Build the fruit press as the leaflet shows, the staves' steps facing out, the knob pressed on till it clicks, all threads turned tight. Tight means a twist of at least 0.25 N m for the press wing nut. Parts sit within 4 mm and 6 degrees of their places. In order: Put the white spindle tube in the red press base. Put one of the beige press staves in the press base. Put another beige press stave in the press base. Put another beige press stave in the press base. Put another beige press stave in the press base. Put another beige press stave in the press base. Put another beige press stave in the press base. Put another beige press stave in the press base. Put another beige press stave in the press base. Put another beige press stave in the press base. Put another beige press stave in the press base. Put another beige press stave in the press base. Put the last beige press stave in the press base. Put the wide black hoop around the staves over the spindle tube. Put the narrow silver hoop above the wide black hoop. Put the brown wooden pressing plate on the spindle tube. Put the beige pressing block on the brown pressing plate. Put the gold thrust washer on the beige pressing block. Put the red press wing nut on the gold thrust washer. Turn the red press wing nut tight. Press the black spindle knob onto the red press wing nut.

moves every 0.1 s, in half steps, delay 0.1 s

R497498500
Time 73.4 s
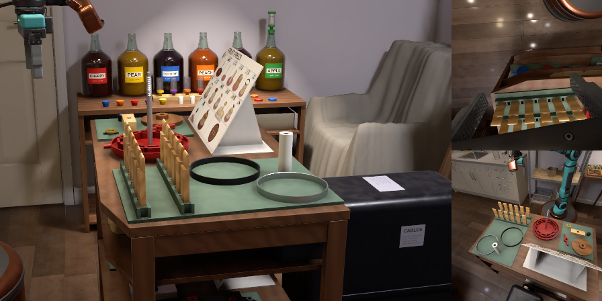C517 R393569611500600500461500592110

R516502507499496499500
R544508518497490497500
R581518532496480496500
R612526544494468494500
R632530549493460493500
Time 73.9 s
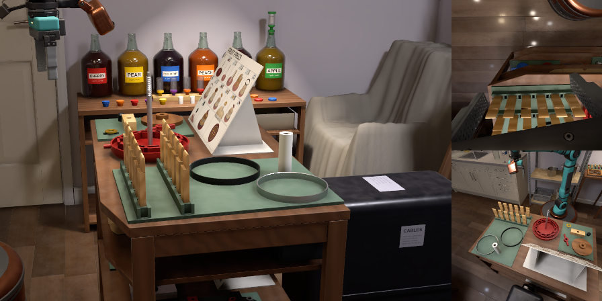C517 R404572616502600498452503588110

R639532554490454490500
R641532554489448489500
R641532554489444489500
R644532554486440489500
R644532554484438490500
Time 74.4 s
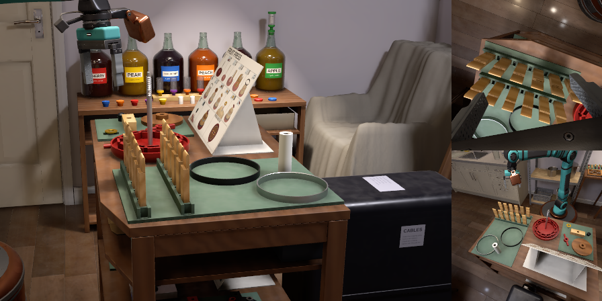C517 R435580626510599492423513563110

R644532554480434492500
R643532552477434492500
R643532552476432493500
R644530554476432493500
R643530552473432496500
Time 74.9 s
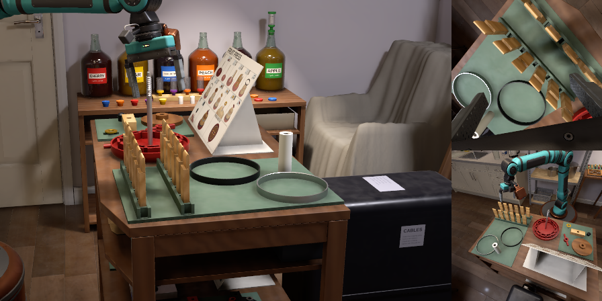C517 R466587637521596484404523516110

R643530552472434494460
R643530552470434496460
R643530555470436499460
R643530552469440500471
R641532554469442500500
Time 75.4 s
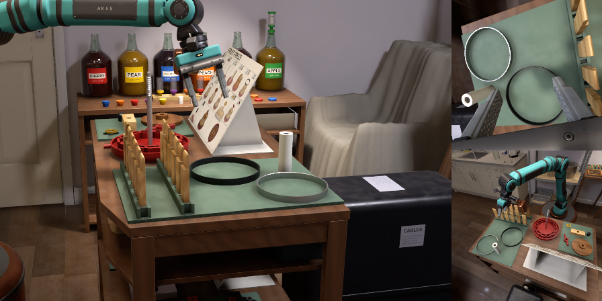C517 R498594648531592476409522464058

R641530554469446500500
R641530554470448501500
R641530554472454503500
R640530552473458501500
R623536547476466501500
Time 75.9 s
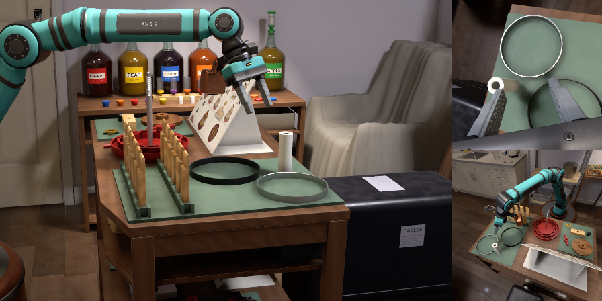C517 R529602659540587470429508430058

R595546538480472500500
R561554524486482500500
R530554513492488500500
R510542507
R500522503
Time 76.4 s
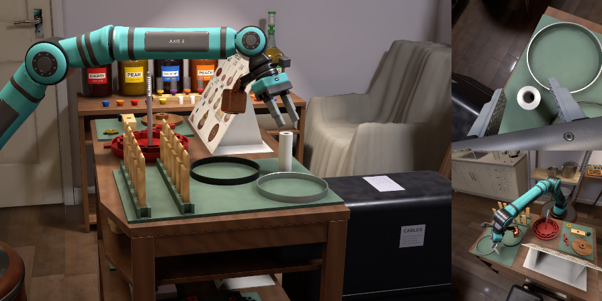C517 R543613664543584467440500420058

hold
hold
R497498500
hold
R496496501
R494494500
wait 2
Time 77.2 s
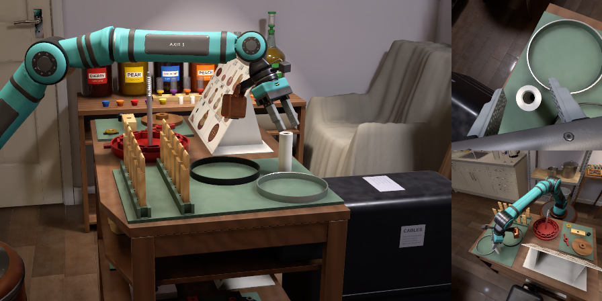C517 R543614664543584467440500420058

hold
R497498503
R497508506
R496520507
R497534506
R499538504
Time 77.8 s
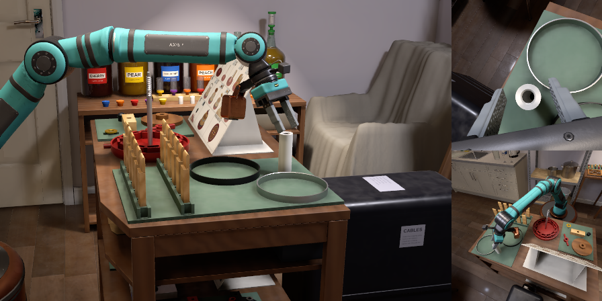C517 R542616665543584467440500420058

R497536503
R497528503500500500460
R496514501500500500460
R497504500500500500460
R497498500500500500465
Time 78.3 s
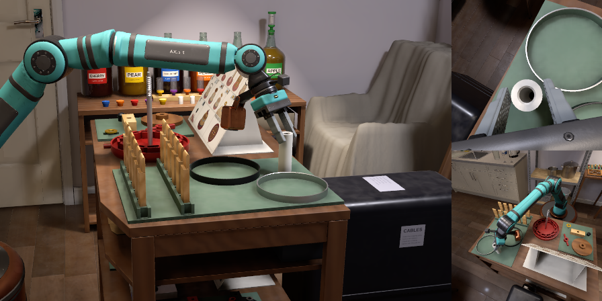C517 R542623665544584467440500420035

hold
hold
R499494501
R496470501
R493440504500498500500
R473408513
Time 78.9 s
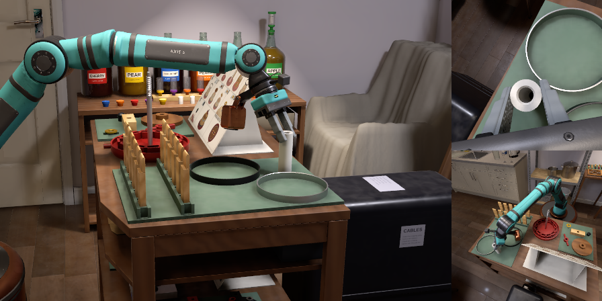C517 R542620665543584467440500420035

R452394525501494499500
R422400541500492500500
R400410552500492500500
R387422559500490500500
R381426562500490500500
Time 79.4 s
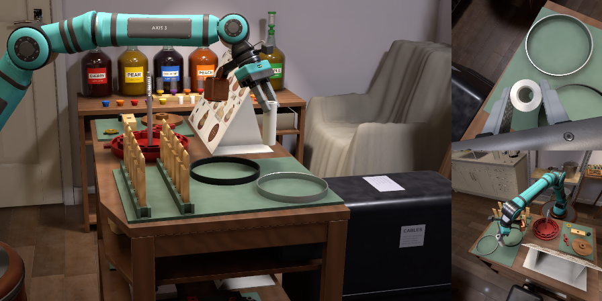C517 R527600674545584470444500417035

R381428562500488500500
R381428562500488500500
R381428562500486500500
R383428564500486500500
R383428564501486501500
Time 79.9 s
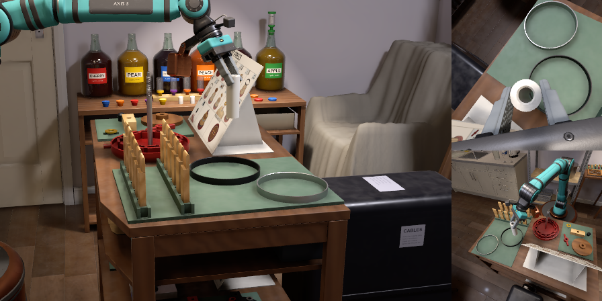C517 R502585687548584474452500412035

R381428562501486501500
R381428562501486501500
R380426564500486500500
R381426562500486500500
R381428562500488500500
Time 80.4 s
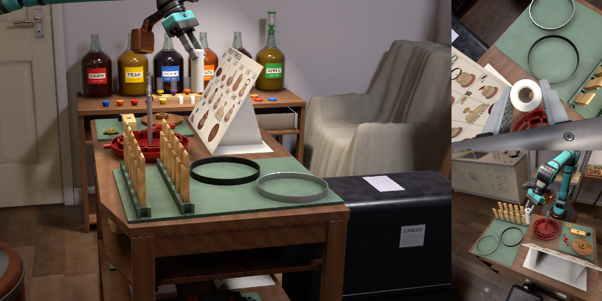C517 R477570701551584479462500408035

R381428562500488500500
R383430564500490500500
R387432559500490500500
R395442554500492500500
R418468542500494500500
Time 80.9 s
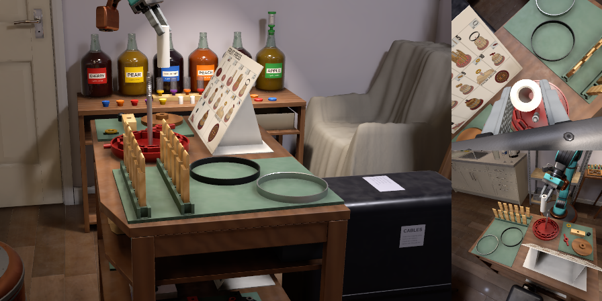C517 R453556714552584483469500405035

R442500530500496500500
R469528517
R484538507501498501500
R493530501
hold
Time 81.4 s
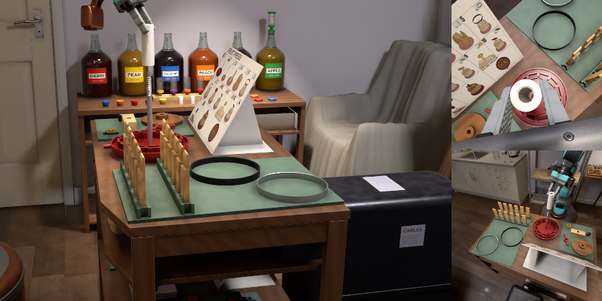C517 R446560718552584484471500404035

hold
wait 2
R499502499
R500506497500502500500
R500510497
R499510499
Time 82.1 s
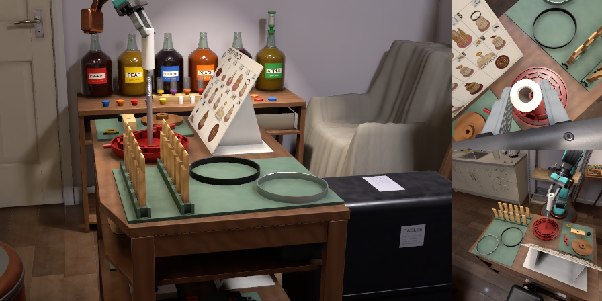C517 R446562717552584484471500404035

R497510500
R497510500
R497510500
R497510500
R497510500
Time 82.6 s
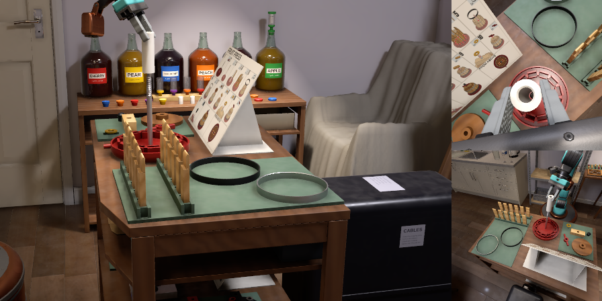C517 R446565717552584484470500405035

R497510500
R497510500
R497510500
R497510500
R497510500
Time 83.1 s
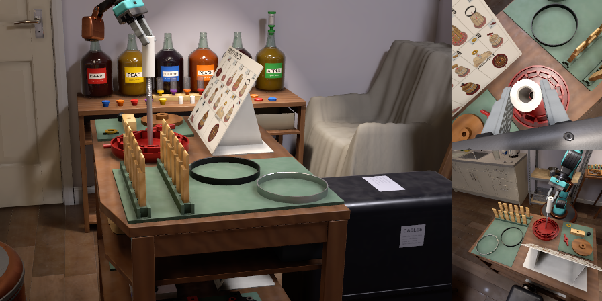C517 R446568717552584484470500405035

R499506499
hold
hold
hold
R497520500
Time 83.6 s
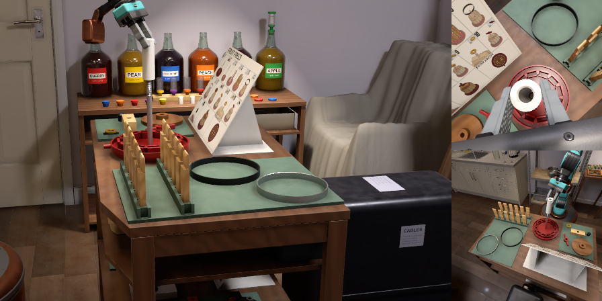C517 R446569717552584484470500405035

R497546500
R497576500
R497592500
R497602500
R497604500
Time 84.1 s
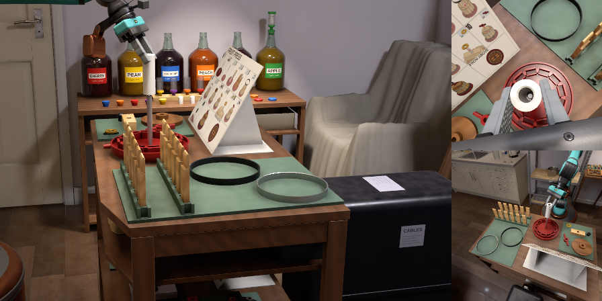C517 R446585717552584484470500405035

R497604500
R496604501
R497604500
R497602500
R497588500
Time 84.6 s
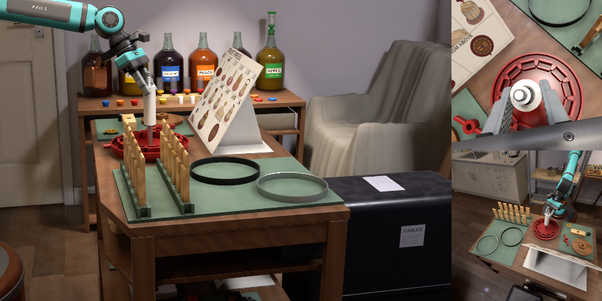C517 R446608717552584484470500405035

R497572500
R497552500
R496538499
R497520500
hold
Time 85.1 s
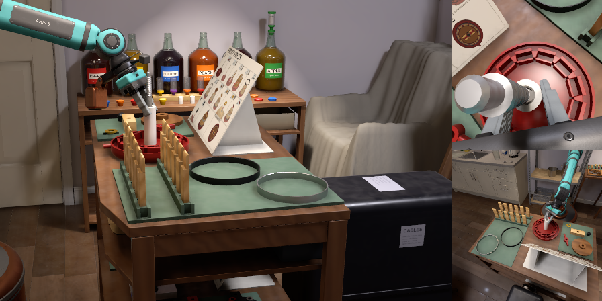C517 R446620717552584484470500405035

hold
hold
hold
R497500500501500499517
hold
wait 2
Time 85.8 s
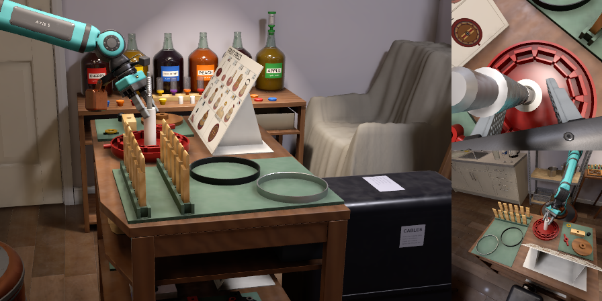C517 R446620717552584484470501405052

R499484499
R499464499
R499436499
R497414500503504503500
R500394497508512506500
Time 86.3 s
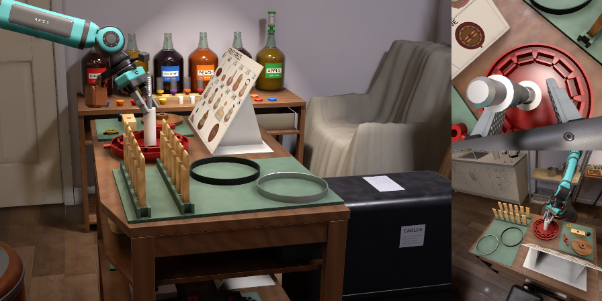C517 R446614717552584485470501405052

R506382492518524510500
R516394482523532514500
R528428469524534516500
R540470446524540518500
R547502414528550523500
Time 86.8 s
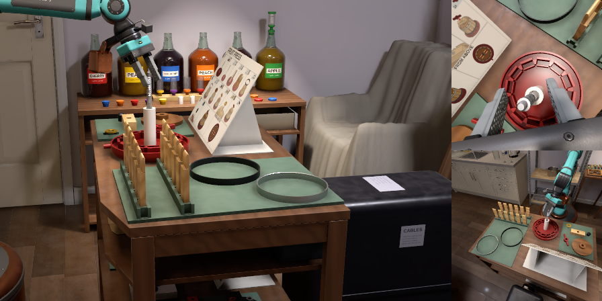C517 R449594714542590487452510413052

R545518387533562530474
R540524367531572534500
R530524357527572535500
R521524357523568534500
R513528374516558530500
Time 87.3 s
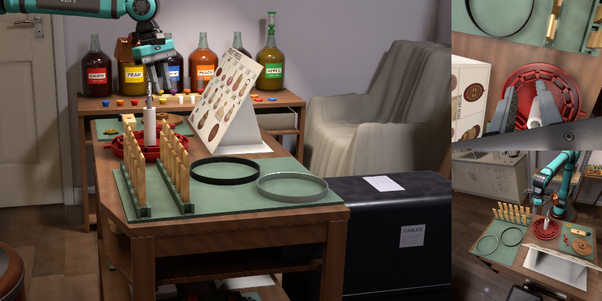C517 R458598688516599495416511448026

R508540404511544523500
R503550441504530516500
R500554472503518508500
R497544489
hold
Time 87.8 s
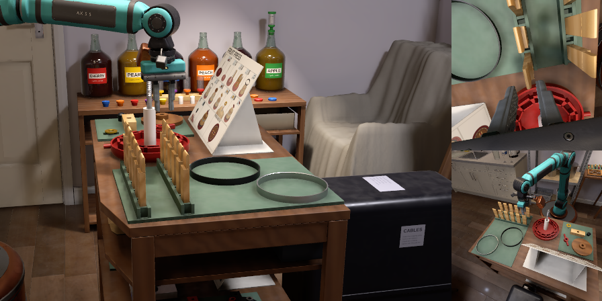C517 R459607672501600500404501473026

R497508500
hold
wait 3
R497496503
hold
hold
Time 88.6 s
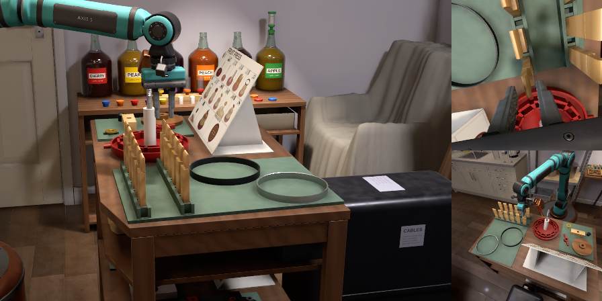C517 R459610672501600500404501474026

R499496501
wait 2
R497508503499500501500
R497522503
R499536501
R497542500
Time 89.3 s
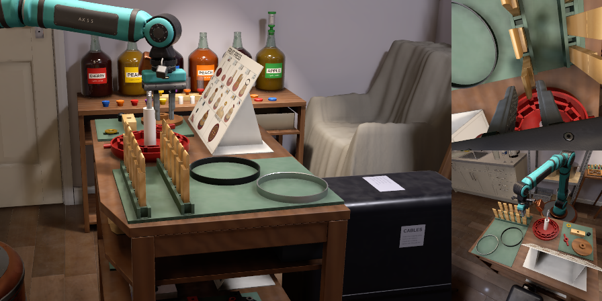C517 R460613672500600500404500474026

R497538500501498501500
R497528500501498501474
R497516500
hold
hold
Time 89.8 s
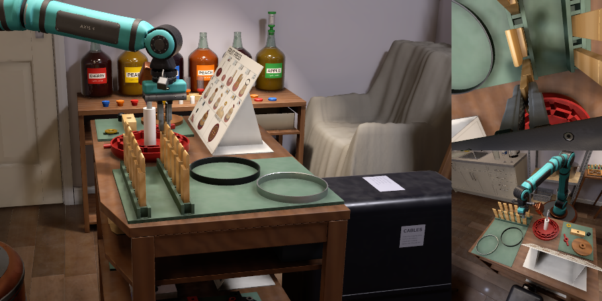C517 R459618672500600500404500473007

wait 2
R499500501
R499482501
R497460503500502500500
R497432506499510499500
R497418511500524497500
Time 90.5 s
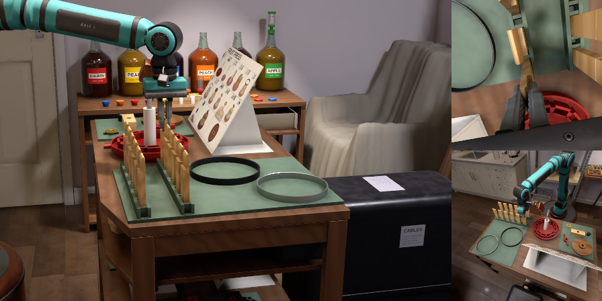C517 R460613672499600500403499474007

R503426531500550497500
R507444552501576496500
R509466571501598496500
R509480576500612494500
R509488574500618494500
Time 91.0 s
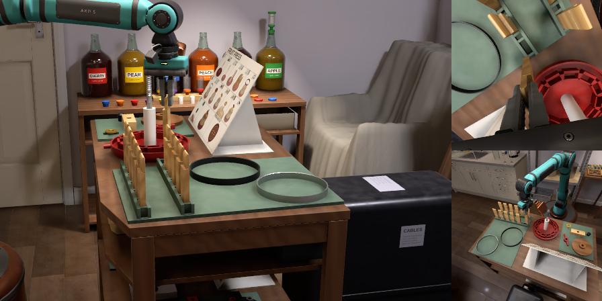C517 R461603682502600500405502530007

R509490571500620494500
R507490566499620493500
R507490564497620494500
R506490562496620493500
R506490562496620496500
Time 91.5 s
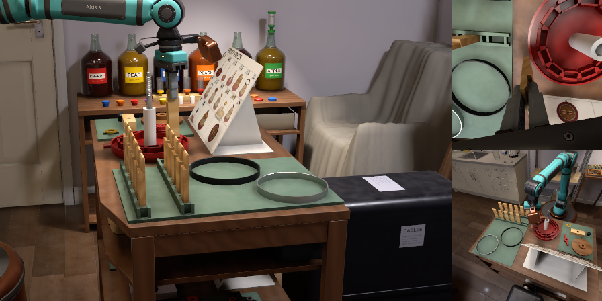C517 R464601697504600496464505593007

R504490564496620496500
R504490564494620497500
R504492566493620499500
R504492566494620500500
R504492572494620500500
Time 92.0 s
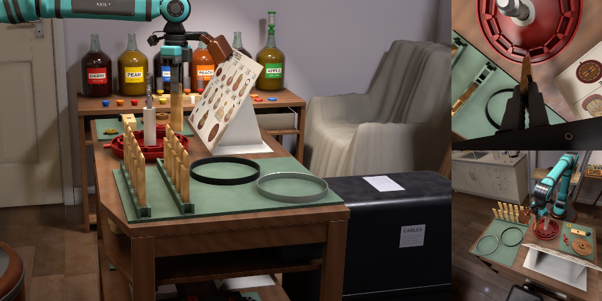C517 R465600710499600490550509586007

R504494575496618501500
R503510571494606503500
R501528558496588504500
R500542537497562503500
R499544518499536501500
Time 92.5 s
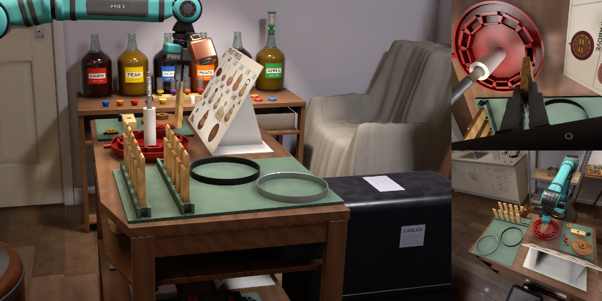C517 R466604724490599491595512530007

R497530506500516500500
hold
hold
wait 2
R497500500500502500500
R497504500
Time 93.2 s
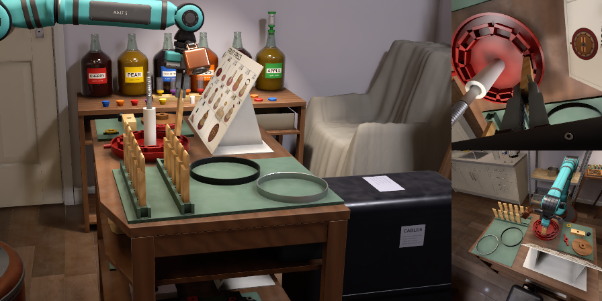C517 R466608724489599492596512523007

R497506503
R497506503
R497504503
R500502503
R500500506
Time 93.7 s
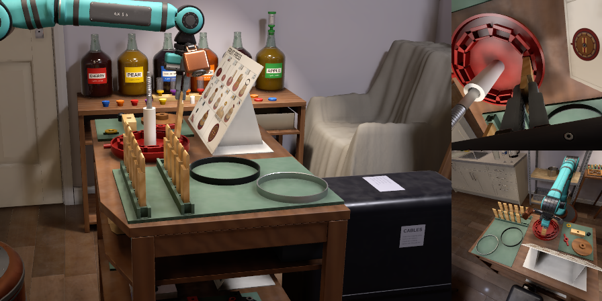C517 R466610724489599492597513522007

hold
R499500504501502499500
R494502500504502496500
R492504497507502493500
R490504496507500493500
